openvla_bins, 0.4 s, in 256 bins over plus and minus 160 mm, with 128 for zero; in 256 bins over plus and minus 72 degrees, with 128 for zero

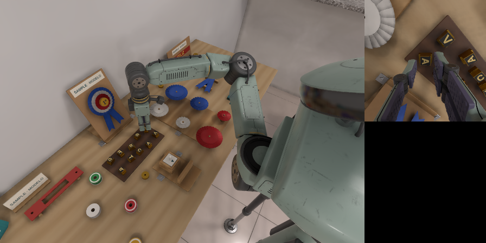R -156 8 839, -4 63 78, 20 77 -61, 27. Base. Camera 1586, 4 -62 -78

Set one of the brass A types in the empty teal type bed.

127 134 136 128 128 128 58 128 128 128
